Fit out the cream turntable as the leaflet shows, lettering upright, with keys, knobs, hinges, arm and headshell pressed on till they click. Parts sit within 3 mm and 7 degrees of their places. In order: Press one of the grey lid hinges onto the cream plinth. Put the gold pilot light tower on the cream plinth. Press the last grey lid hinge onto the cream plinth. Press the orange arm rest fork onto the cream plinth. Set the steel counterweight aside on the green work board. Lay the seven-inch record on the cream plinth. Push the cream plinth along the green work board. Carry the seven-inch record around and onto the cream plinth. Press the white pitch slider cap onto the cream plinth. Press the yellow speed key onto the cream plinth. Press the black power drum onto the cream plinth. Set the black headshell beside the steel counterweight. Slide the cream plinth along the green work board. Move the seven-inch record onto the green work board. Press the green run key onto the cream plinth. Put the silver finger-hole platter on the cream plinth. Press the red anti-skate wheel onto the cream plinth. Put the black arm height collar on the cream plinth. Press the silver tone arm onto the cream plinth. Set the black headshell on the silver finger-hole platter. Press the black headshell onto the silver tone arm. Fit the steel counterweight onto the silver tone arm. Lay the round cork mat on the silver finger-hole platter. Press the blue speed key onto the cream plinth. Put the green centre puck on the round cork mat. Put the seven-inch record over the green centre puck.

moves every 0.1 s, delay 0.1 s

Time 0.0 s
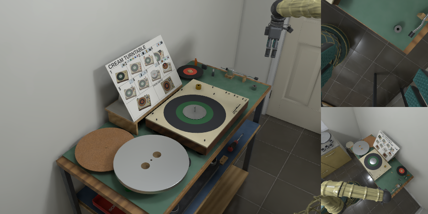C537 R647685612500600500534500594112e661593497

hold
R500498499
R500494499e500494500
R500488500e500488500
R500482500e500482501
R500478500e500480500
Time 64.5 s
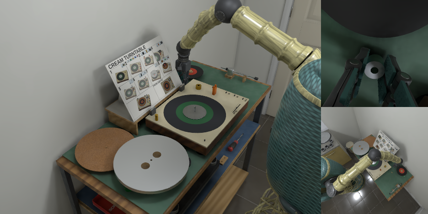C537 R535753648500600500580500439026e574613569

hold
R500501499500500500521
hold
hold
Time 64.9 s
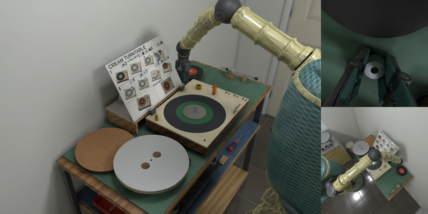C537 R535753648500600500580500440028e574613569

hold
R500493500
R500482500
R500469499
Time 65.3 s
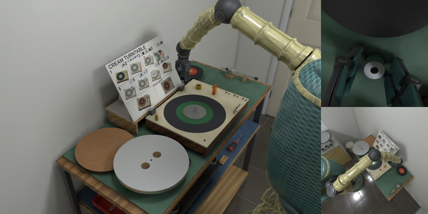C537 R535753648500600500580500440047e574613569

R500457499
R500450499
R500448500
R500449500
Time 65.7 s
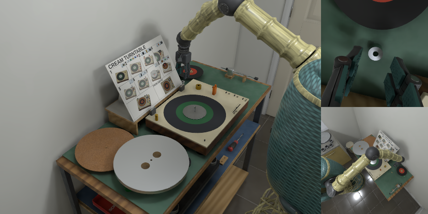C537 R535736648499600500580501440047e577602564

R500451500
R500460499
R500471499
R500484500
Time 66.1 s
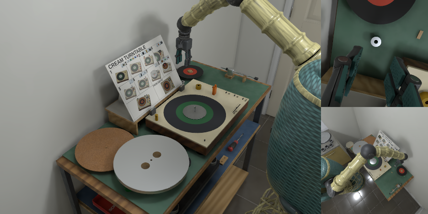C537 R535716648499600500580501440047e581590559

R500494501
hold
hold
hold
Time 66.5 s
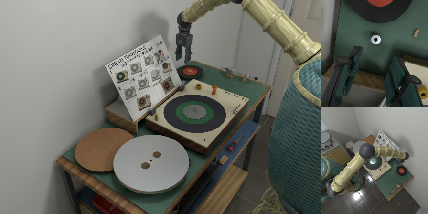C537 R535711648500600500580500440047e582588558

B497500500
B490500501
B480500502
B469500503
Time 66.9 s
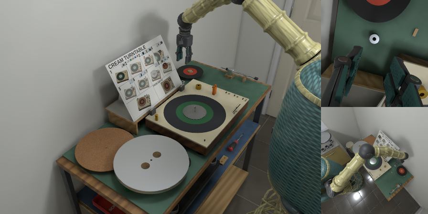C537 R536712647500600500580500440047e583588556

B459500503
B450500504
B443500505
B438500506
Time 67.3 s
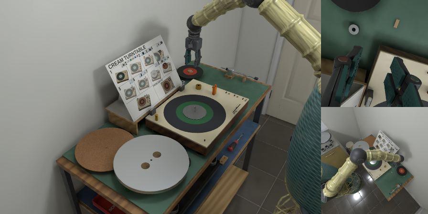C537 R550712634500600500580500441047e595588546

B435500507
B433499507
B433499507
B435500505
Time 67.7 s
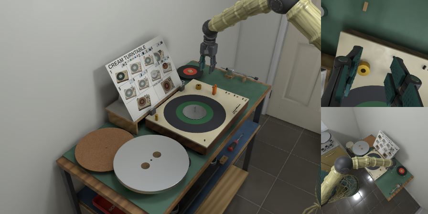C537 R568712614500600500582500442047e615588528

R500499500 B440500504
B445500505
B452500505
B462500504
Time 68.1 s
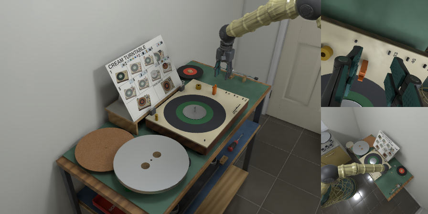C537 R588711597499600500582500443047e639588509

B472500503
B483500502
hold
hold
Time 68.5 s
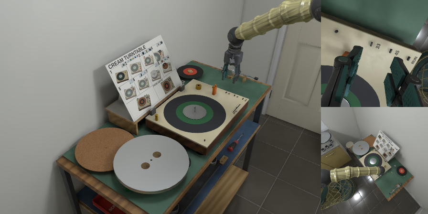C537 R593711591499600500583501444047e645588504

hold
hold
hold
hold
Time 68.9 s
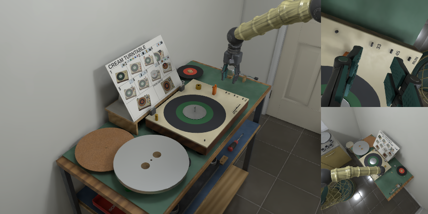C537 R593711592500600500583500444047e645589504

hold
hold
hold
R500500501501500500500
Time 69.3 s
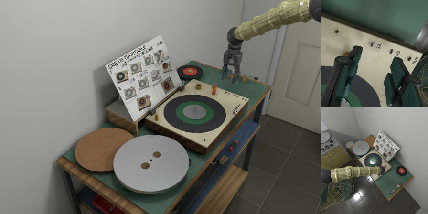C537 R593711592500600500583500444047e645588504

R497502508506502501500
R494506517512504502500
R490510527521504502500
R488513536528503502500
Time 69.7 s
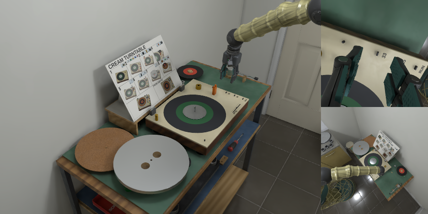C537 R591713597498599512581509442047e642590502

R486515539532501502500
R486514541534498503497
R486513541533495505500
R486513541530492508500
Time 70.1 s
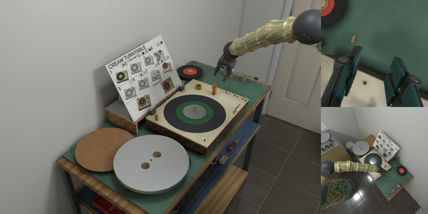C537 R585719615494584555580537452044e628602491

R485514540525489512500
R486514539519489517500
R490511531511491520500e535497561
R493507521503493522500e544492564
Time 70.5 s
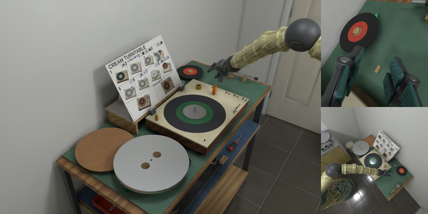C537 R579725631471559575574563479044e627612499

R492504515499494523500e548494562
R492503514498494523500e546502558
R492504516498494525500e544512555
R491507521496493530500e543526556
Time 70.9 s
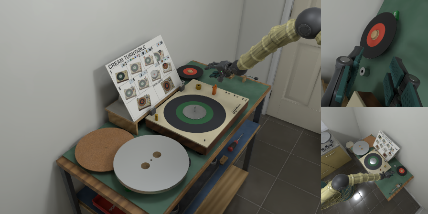C537 R576727638448546572551584483044e644611523

R490509526495492535500e537543553
R491510526497490532500e530551544
R492514523503489518500e518552531
R494517518508490505500e507546518
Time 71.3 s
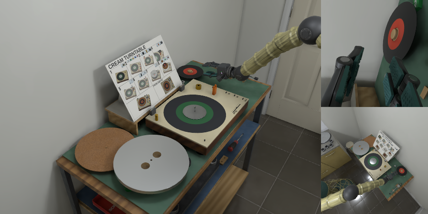C537 R572732649425521563513598483044e659627543

R496521510e499537508
R498524504
R499524501
R501519500
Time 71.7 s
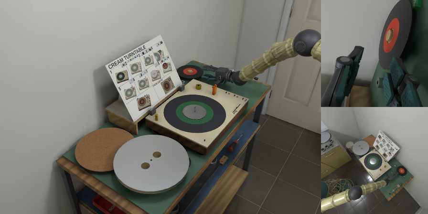C537 R570741653421516559513599490044e660643548

R501510499
hold
hold
R499498499501500500500
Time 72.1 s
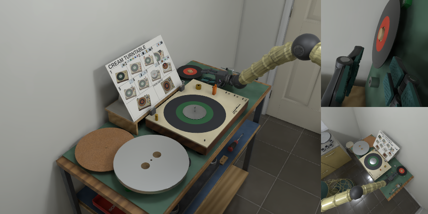C537 R571745653421516559513599490044e659648549

hold
R500500500
hold
hold
R499504502
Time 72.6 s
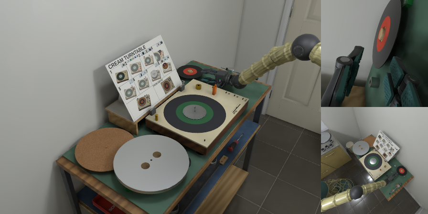C537 R571745654421516559513599491044e659648548

R497510505
R492510509
R486504511
R484500511
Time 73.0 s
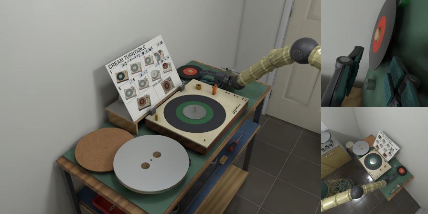C537 R569748656421516559513599491044e659654549

R486499509
R492499505
R497499502499500501500
hold
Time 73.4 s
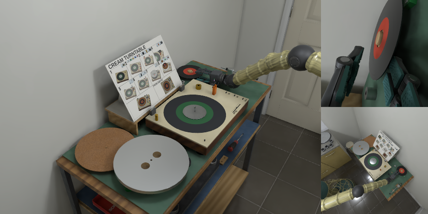C537 R563749660421516559513599491044e658661548

R500499499500500500500
hold
hold
hold
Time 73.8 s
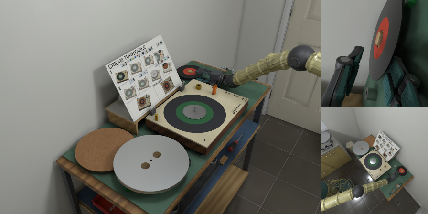C537 R563749660421516559512599490044e658661548

R499500499
hold
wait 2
R500498499500500500460
R500499499500500500460
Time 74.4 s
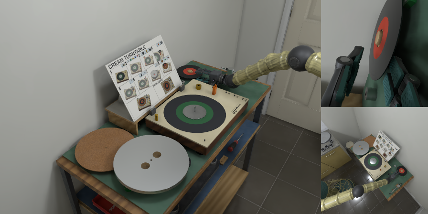C537 R563749660421516559512599490044e658662548

R500499499500500500460
R500499500500500500474
R500499500
hold
